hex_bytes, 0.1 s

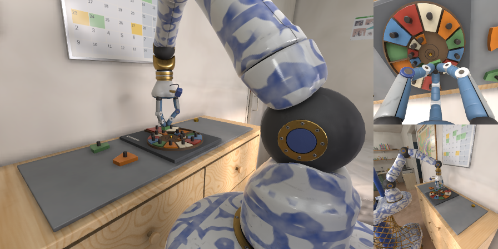R -75 175 666, 1 100 -1, -99 0 -10, 7, tips 0 -11 146, 9 5 146, -11 6 146. Base. Camera 266, 0 27 96, 100 -2 0

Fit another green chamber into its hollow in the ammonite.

7857A381C8037E96D0FFF800800800800800800800800800800800800
